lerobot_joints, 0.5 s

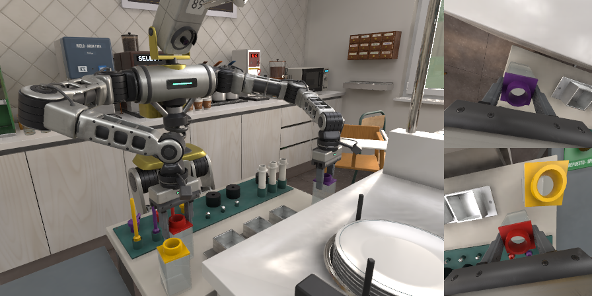R joints 87 47 -108 102 -97 71 -127, 430 -208 890, 0 0 -100, 7 -100 0, 56. L joints 73 51 -87 82 81 -78 38, 494 308 886, 0 0 -100, 11 -99 0, 56. Torso joints 460. Base. Camera 977 -457 1279, -78 56 -30, 59 81 -2
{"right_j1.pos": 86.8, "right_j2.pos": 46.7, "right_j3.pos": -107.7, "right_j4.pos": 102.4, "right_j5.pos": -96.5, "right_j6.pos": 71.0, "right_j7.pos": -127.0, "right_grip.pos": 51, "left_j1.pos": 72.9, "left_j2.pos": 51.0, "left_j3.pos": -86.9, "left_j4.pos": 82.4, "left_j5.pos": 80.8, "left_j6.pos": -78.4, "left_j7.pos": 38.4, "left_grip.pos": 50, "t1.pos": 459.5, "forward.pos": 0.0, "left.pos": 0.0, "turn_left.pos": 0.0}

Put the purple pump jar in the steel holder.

{"right_j1.pos": 93.8, "right_j2.pos": 42.3, "right_j3.pos": -105.0, "right_j4.pos": 101.1, "right_j5.pos": -89.5, "right_j6.pos": 77.2, "right_j7.pos": -124.8, "right_grip.pos": 45, "left_j1.pos": 74.6, "left_j2.pos": 51.5, "left_j3.pos": -86.8, "left_j4.pos": 83.6, "left_j5.pos": 81.6, "left_j6.pos": -79.9, "left_j7.pos": 38.9, "left_grip.pos": 45, "t1.pos": 458.9, "forward.pos": 0.0, "left.pos": 0.0, "turn_left.pos": 0.0}
